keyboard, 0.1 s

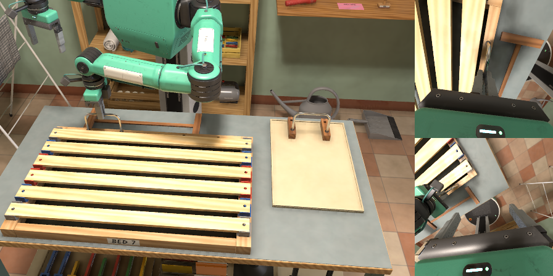R -528 692 1277, 0 100 0, -89 0 46, 110. L -367 902 1172, 1 100 -1, 9 1 100, 7. Base. Camera 1012, 0 65 76, 100 0 0

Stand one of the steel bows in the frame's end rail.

L> z21
